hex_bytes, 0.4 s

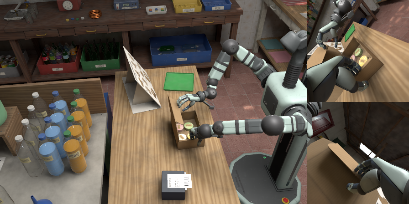R 109 1081 1188, -75 56 -36, -52 -83 -21, 37, tips 13 14 105, 18 63 105, 3 65 103, -10 64 101. L 177 1164 1012, -9 100 -1, 21 1 -98, 35, tips 13 -15 104, 18 -63 105, 3 -63 105, -10 -64 102. Base. Camera 2069, -3 65 76, 100 5 0

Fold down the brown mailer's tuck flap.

8497B36FA8857F57AD7028007E27FA8008288008048128117F28387FC80080080080080080085B80080080080A7FF80D800800800800800800800800800
